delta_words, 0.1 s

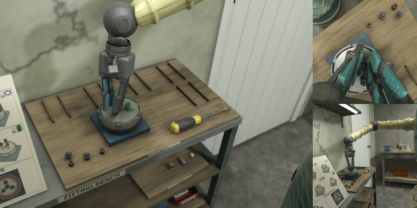R -80 619 720, -8 97 -21, -94 0 34, 16. Base. Camera 747, 4 65 76, 100 -6 0

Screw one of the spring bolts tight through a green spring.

R right 4 up 4 near 1 ccw 23 B500500500
